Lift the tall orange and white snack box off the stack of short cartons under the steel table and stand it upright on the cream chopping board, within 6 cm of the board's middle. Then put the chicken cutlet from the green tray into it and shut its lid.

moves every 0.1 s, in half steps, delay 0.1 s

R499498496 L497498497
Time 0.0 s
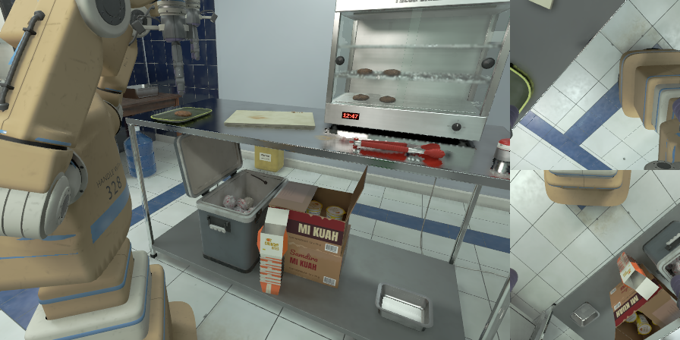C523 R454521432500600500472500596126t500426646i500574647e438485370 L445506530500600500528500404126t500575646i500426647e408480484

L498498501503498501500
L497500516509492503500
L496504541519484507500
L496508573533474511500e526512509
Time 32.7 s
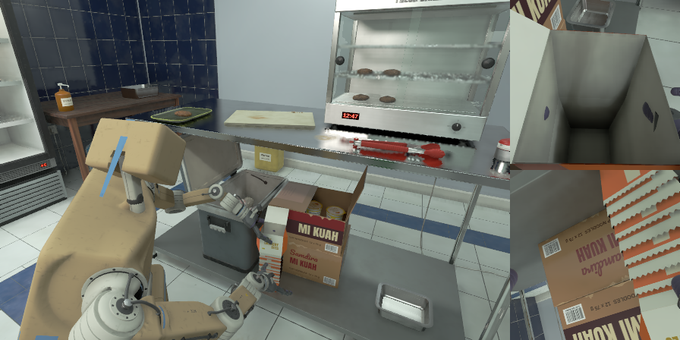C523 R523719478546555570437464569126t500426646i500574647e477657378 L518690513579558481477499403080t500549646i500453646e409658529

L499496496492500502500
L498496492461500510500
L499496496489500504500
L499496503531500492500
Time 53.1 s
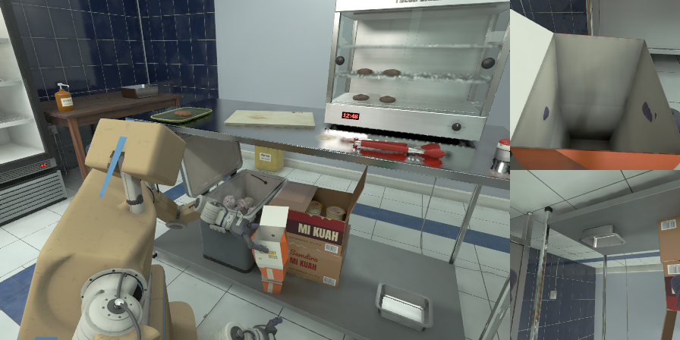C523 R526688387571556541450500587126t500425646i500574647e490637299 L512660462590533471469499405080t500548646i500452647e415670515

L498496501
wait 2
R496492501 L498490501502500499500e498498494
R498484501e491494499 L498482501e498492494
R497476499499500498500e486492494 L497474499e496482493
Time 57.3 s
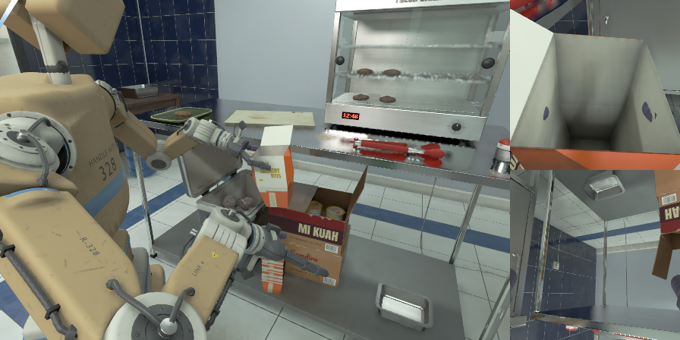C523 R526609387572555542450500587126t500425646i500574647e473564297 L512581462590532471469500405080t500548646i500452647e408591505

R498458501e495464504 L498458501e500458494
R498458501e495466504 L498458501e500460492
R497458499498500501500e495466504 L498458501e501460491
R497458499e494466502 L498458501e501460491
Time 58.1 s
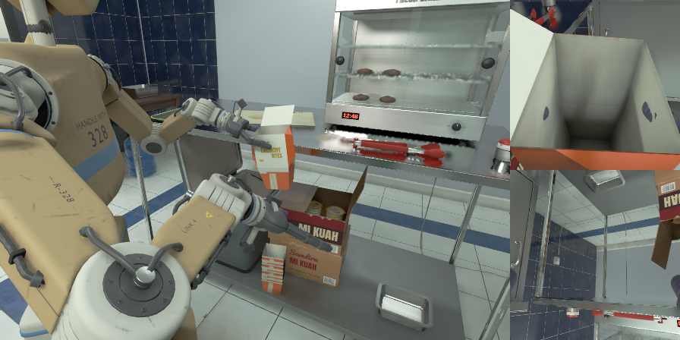C523 R526592387572556541450500587126t500425646i500574647e470550297 L512564462590532471469500405080t500548646i500452647e407574502

R498474501e490480501 L498474501e495474489
R497482499e492490502 L496482501e497486490
Re496500501 L498488501
hold
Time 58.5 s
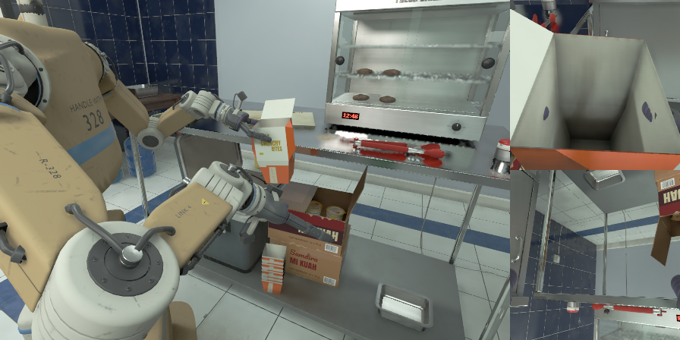C523 R526588387572556541450500587126t500425646i500574647e468547297 L512560462590533471469500405080t500548646i500452647e406570500

hold
R498494501
hold
hold
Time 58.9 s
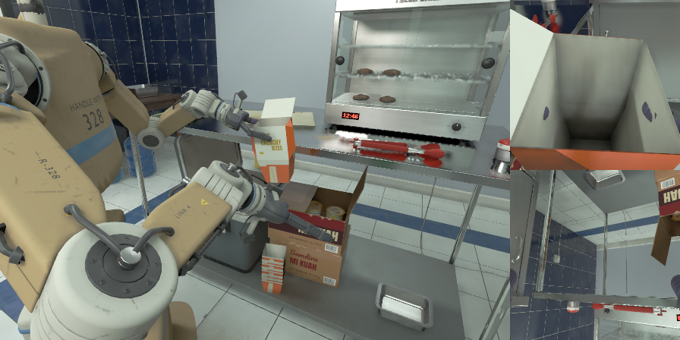C523 R526588387572556541450500587126t500425646i500574647e468547297 L512560462590533471469500405080t500548646i500452647e407570500

R498492501e494504502 L498492501e500500492
R498480501e487504504 L498480501e500492481
R498462501e481494506 L497462499e500478475
R497448499e481484506 L496448499e504464474
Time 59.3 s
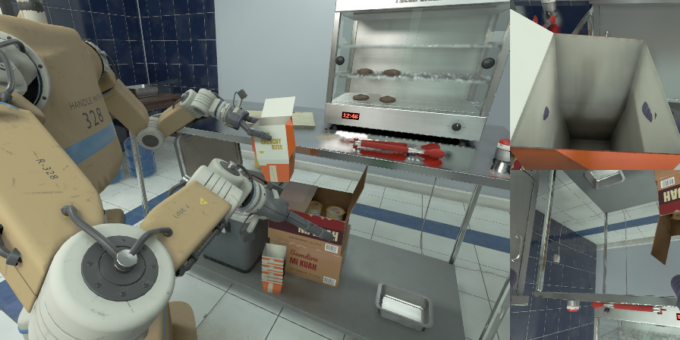C523 R526585387572556541450500587126t500425646i500574647e466547298 L512558462590533471469500405080t500548646i500452647e407568497

R498444501e483478507 L496444501e505458477
R498446501e484478509 L498446501e506458479
R498456501e484478509 L500456500e502462479
R498470501e482484508 L498470501e495472478
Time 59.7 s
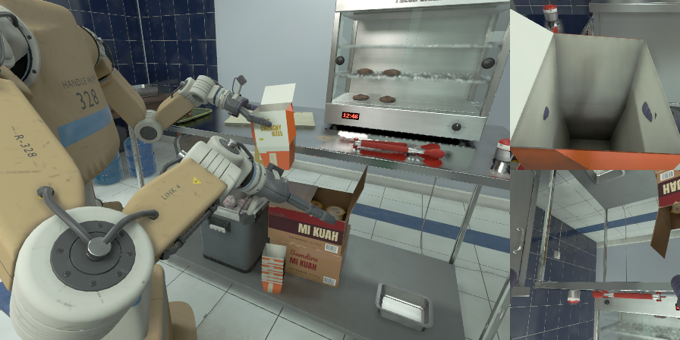C523 R526574387572556541450500587126t500425646i500574647e462542299 L512547462590533471469500405080t500548646i500452647e407560492

Re485498507 Le497488482
hold
R497498499500500500500
hold
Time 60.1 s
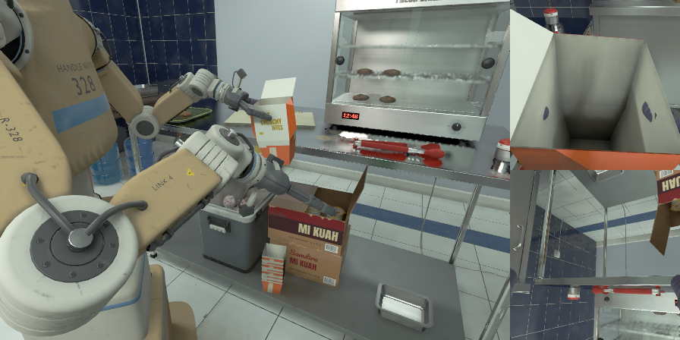C523 R526573387572556541450500587126t500425646i500574647e460542300 L512545462590533471469500405080t500548646i500452647e407558490

hold
L499458503
L500418508500498500500
L503394529501494502500
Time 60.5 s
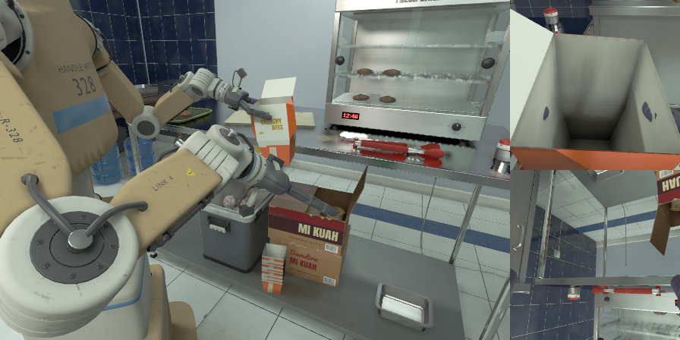C523 R526572387572556541450500587126t500425646i500574647e460542299 L512540462590533471469500405080t500548646i500452647e412555492

L504394553499490504500e573400584
L502432587498482507500e528410604
L499472618498476507500
L497494631495474506500
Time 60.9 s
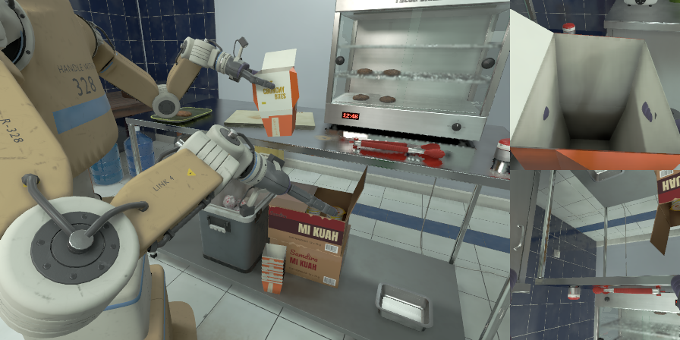C523 R527572387572556541450500587126t500425646i500574647e460542299 L513524475591535480479499402080t500548646i500452647e419539509

L498502633495472504500
R498498501 L500506632497470503500e474498525
L501504630499470504500e482498516
L501504630497470505500e485494517
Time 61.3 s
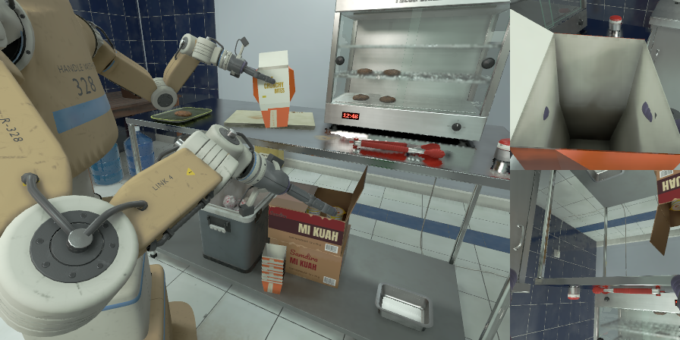C523 R526573387572556541450500587126t500425646i500574647e460542300 L513525504593538497499495400080t500548646i500452647e413538516

L498506628497470503500e483490520
L499506630497468503500e488492516
L500504632497468505500e500492506
L501504630497470505500
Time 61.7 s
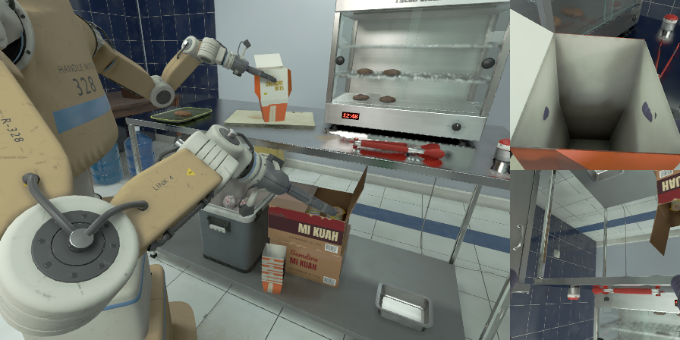C523 R526572387572556541450500587126t500425646i500574647e460542300 L513526532590541515520493402080t500548646i500452647e411535519

L500506626497470505500
L500504628499468503500
L500504628499468503500
L502504625499470504500
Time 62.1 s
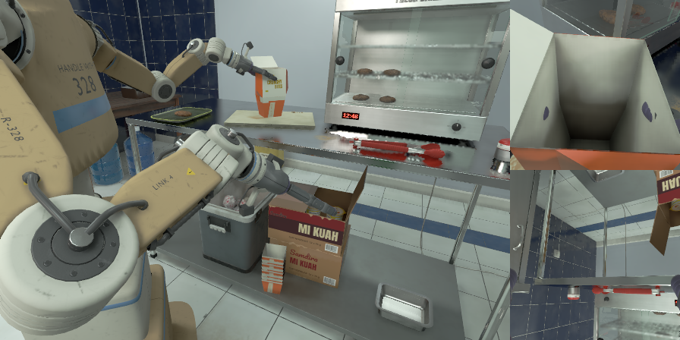C523 R526572387572556541450500587126t500425646i500574647e460542299 L514528559584544532540491409080t500548646i500452647e411530523

L500506620499472504500
L499518584499478503500
L497528551501486502500
L498530521502492499500
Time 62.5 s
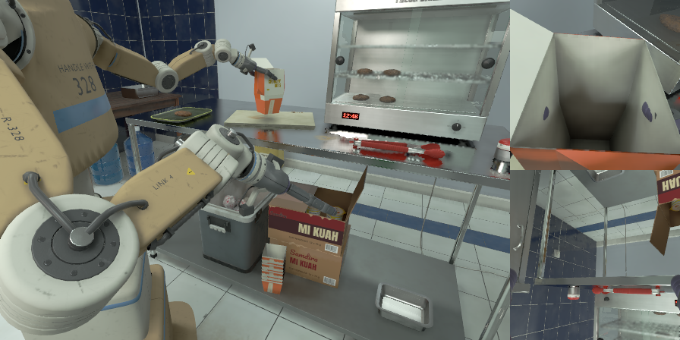C523 R526572387572556541450500587126t500425646i500574647e460542299 L514532581576547544555490417080t500548646i500452647e414524525

L497522505502496499500
L499516496
L498508494
L499502496
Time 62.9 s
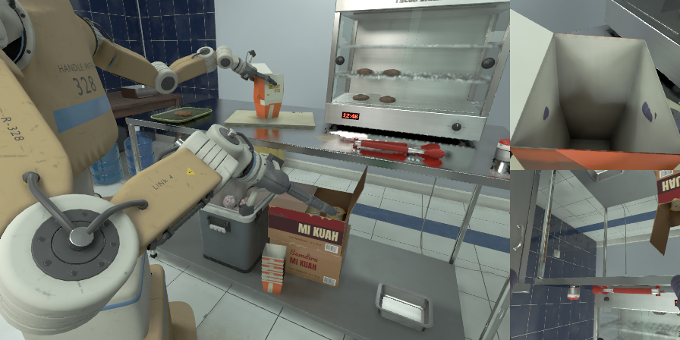C523 R526572387572556541450500587126t500425646i500574647e460542299 L513537583575547547556491418080t500548646i500452647e413525524

L499498496
hold
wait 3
L496496495
L496496493
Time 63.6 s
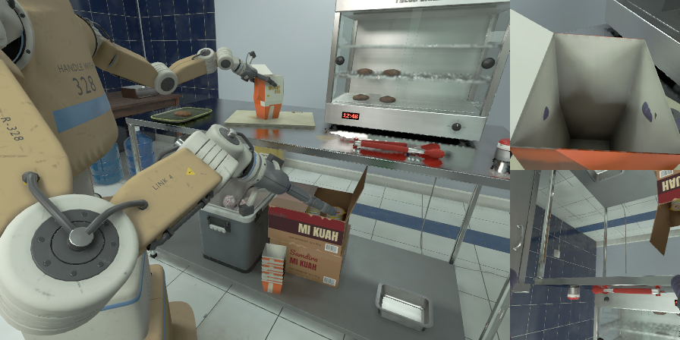C523 R526572387572556541450500587126t500425646i500574647e460542300 L514537583575547547557491418080t500548646i500452647e413526524

hold
L499496496
hold
hold
Lt500485499i500527496
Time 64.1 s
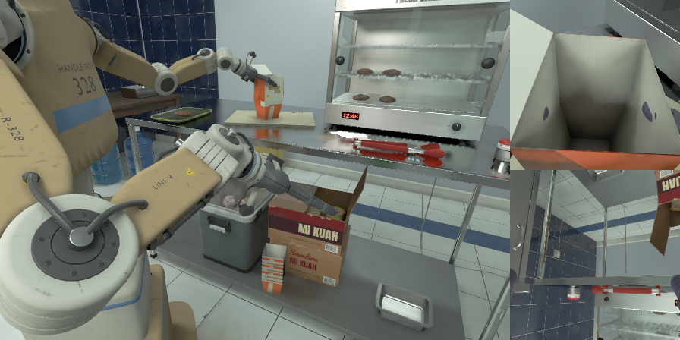C523 R526572387572556541450500587126t500425646i500574647e460542299 L514537583575547547557491418082t500550646i500451647e413526524

Lt500499500i500503500
Lt500502500i500498500
Lt500503500i500496500
Lt500508500i500491500
Lt500516500i500483500
Lt500512500i500487500
Lt500506500i500494500
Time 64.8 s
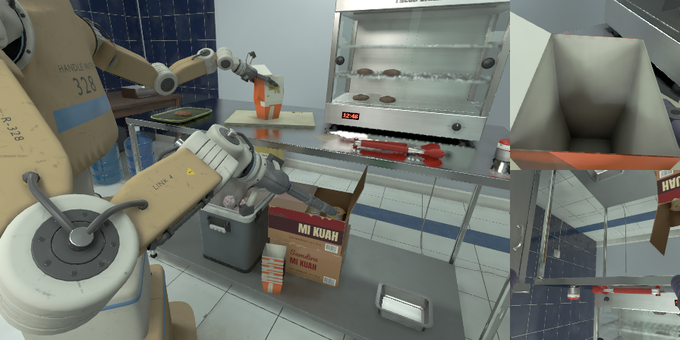C523 R526572387572556541450500587126t500425646i500574647e460542299 L514537583575547547557491418108t500563646i500438647e413526524

hold
Lt500499500
hold
hold
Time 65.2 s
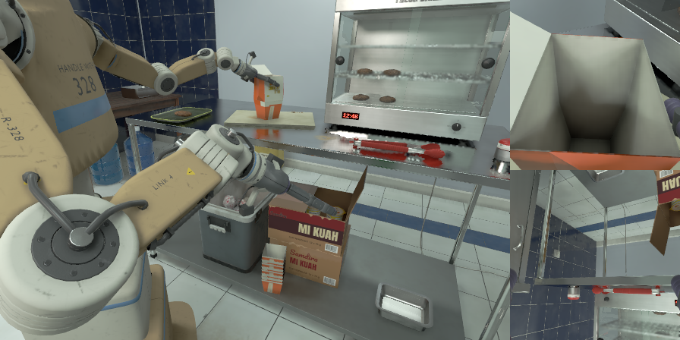C523 R526572387572556541450500587126t500425646i500574647e460542299 L514537583575547547557491418112t500564646i500435647e413526524

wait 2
L476484484504502499500e480508510
L453470471506504500500
L433458460511504501500
L428454458511504501500
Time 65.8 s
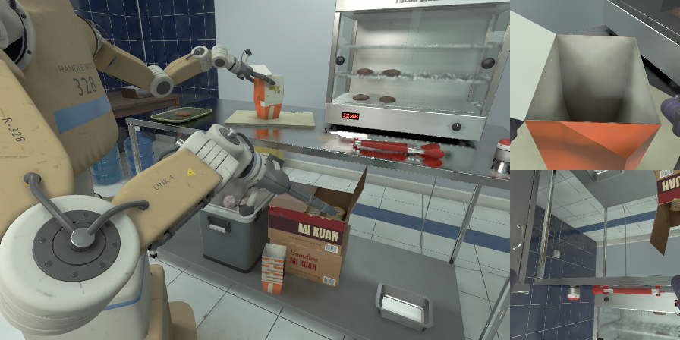C523 R526572387572556541450500587126t500425646i500574647e460542299 L506532578576545547555495417112t500564646i500435647e405530526

L435458460511504501500
L450466467509504501500
L471478480
L487490493
